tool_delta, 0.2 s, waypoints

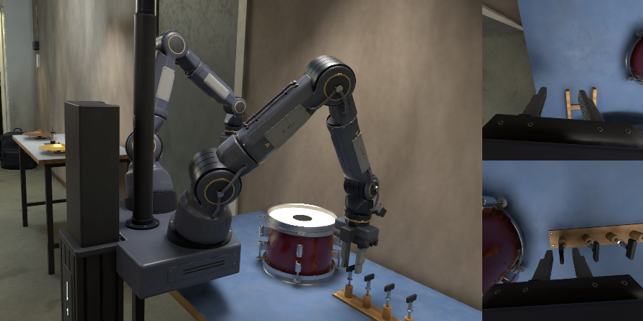R 323 476 1046, -1 100 0, 59 0 -81, 34. L -18 323 1518, -1 100 0, 44 0 -90, 55. Base. Camera 575, 1 19 98, 100 -6 0

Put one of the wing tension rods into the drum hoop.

R500500505 L500500500 B500500500
